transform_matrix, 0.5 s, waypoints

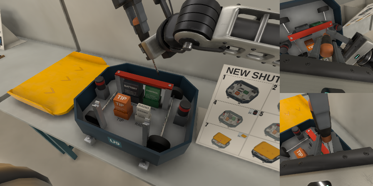R 498 136 303, 63 56 -55, 77 -55 32, 27. L 502 164 352, 0 -41 -91, -50 -79 36, 28. Base. Head 20 45. Camera 117 28 487, 67 24 -71, 34 -94 0
right matrix: 0.127 0.770 0.626 0.498 0.619 -0.555 0.557 0.136 0.775 0.316 -0.546 0.303; gripper: 0.027
left matrix: 0.865 -0.501 -0.005 0.502 -0.458 -0.787 -0.413 0.164 0.203 0.360 -0.911 0.352; gripper: 0.028
base: 0.000 0.000 0.000
head: 0.349 0.784

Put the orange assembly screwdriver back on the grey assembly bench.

right matrix: 0.126 0.770 0.625 0.498 0.619 -0.554 0.557 0.137 0.776 0.317 -0.546 0.303; gripper: 0.010
left matrix: 0.865 -0.501 -0.004 0.502 -0.458 -0.787 -0.415 0.166 0.205 0.360 -0.910 0.358; gripper: 0.052
